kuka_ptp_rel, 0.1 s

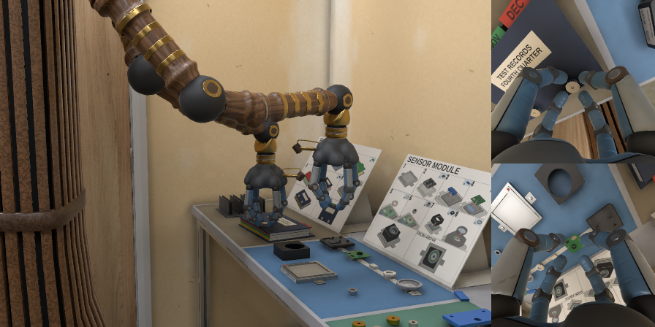R joints 20 37 -59 72 32 -93 11, 720 -89 159, -1 1 -100, 92 39 0, 40, tips 0 -30 179, 30 0 179, 0 29 178, -30 0 179. L joints -74 52 117 91 -48 -70 84, 544 109 57, 0 -1 -100, 48 -88 1, 34, tips 0 27 179, 27 0 179, 0 -27 179, -27 0 179. Torso joints 682. Base. Camera 419 -1686 525, 3 99 -16, 100 -3 0

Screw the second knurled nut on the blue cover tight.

R: GRIP(40.0)
L: PTP_REL {A1 1.36, A2 2.00, A3 1.59, A4 -0.18, A5 -1.86, A6 2.21, A7 9.13}
L: GRIP(33.7)
